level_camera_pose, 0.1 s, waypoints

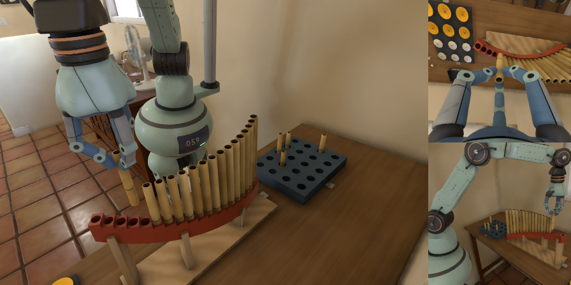R -159 206 302, 0 100 2, 95 -1 32, 9, tips 0 -13 146, 11 6 145, -10 5 146. Base. Camera 520, -3 52 85, 100 7 0
R460552325500600502595499532009t500500500i500500500m500500500 B500500500

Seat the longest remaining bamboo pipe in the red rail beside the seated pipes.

R461553324500600500594500533000t500516491i484487488m517487487
